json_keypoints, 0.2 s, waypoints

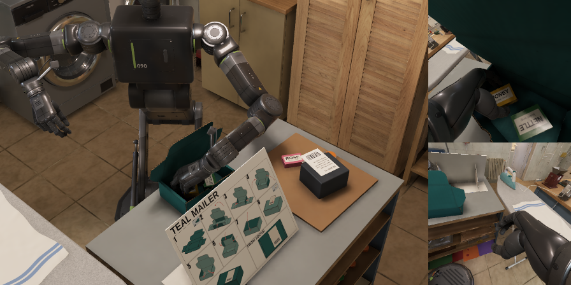R 399 -250 1073, -10 46 -88, 98 21 -1, 30, tips 15 24 124, 23 70 126, 6 69 125, -10 40 66, -21 39 59. L 484 153 905, -25 -5 -97, -22 97 1, 57, tips 15 -11 125, 23 -82 126, 6 -83 126, -10 -41 66, -21 -40 59. Base. Camera 1835 308 2279, -75 -4 -66, -4 100 -1
{"right": {"points": [411.6, -305.4, 1179.0, 374.8, -255.4, 1073.3, 423.7, -244.9, 1073.0], "thumb": [15.1, 24.3, 124.2], "index": [23.5, 69.5, 125.6], "middle": [6.4, 69.0, 125.1], "ring": [-10.1, 40.4, 65.9], "little": [-21.0, 39.4, 59.4]}, "left": {"points": [513.8, 158.9, 1021.1, 475.1, 190.1, 905.3, 492.2, 115.3, 904.9], "thumb": [14.5, -10.8, 124.7], "index": [23.5, -82.4, 125.6], "middle": [6.1, -82.7, 125.8], "ring": [-9.9, -40.6, 66.3], "little": [-21.1, -39.5, 59.0]}, "base": [0.0, 0.0, 0.000]}

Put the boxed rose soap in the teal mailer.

{"right": {"points": [411.6, -305.2, 1179.0, 374.8, -255.1, 1073.4, 423.5, -244.7, 1073.1], "thumb": [15.2, 24.0, 124.3], "index": [23.4, 69.0, 125.1], "middle": [6.4, 69.1, 125.2], "little": [-20.6, 39.4, 59.5]}, "left": {"points": [515.5, 173.8, 1061.5, 474.9, 206.5, 945.8, 496.1, 126.8, 945.3], "thumb": [14.5, -7.9, 124.7], "index": [23.5, -86.2, 125.6], "middle": [6.1, -85.5, 125.8], "ring": [-10.0, -40.7, 66.5], "little": [-21.6, -39.7, 58.4]}, "base": [0.0, -0.2, 0.000]}
